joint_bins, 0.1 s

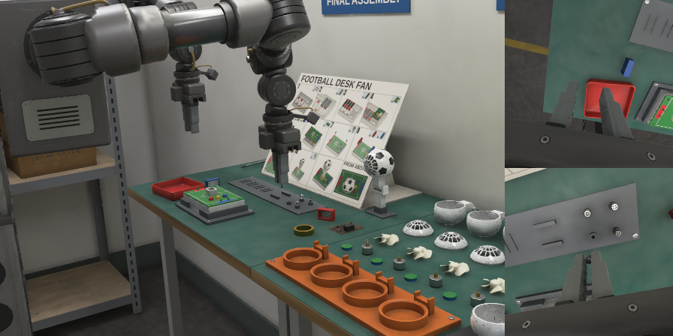R joints 97 2 -114 86 -66 8 -14, 526 -37 68, 0 0 -100, 14 -99 0, 8. L joints 112 43 -116 131 -71 5 4, 410 280 151, 0 0 -100, 15 -99 0, 29. Torso joints 726. Base. Camera -32 -1339 469, 34 91 -25, 93 -37 -6

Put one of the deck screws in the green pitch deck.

131 123 131 141 128 126 145 0 128 128 128 128 128 128 128 66 128 128 128 128
